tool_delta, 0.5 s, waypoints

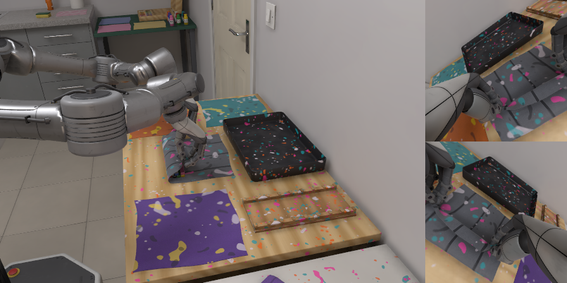R -107 575 917, -32 95 -4, 92 32 20, 0, tips 19 51 132, 26 62 136, 6 59 134, -11 56 131. L -132 574 1104, -30 95 -12, -92 -32 -21, 0, tips 19 -53 131, 24 -60 135, 7 -59 135, -12 -54 131. Base. Camera 1427, -2 49 87, 100 4 0

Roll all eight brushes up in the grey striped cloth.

R500519504508500500500t502521489i495483492m500495498r500501500 L499481504492500500500t501482491i497517493m500507497r500499500 B499500500
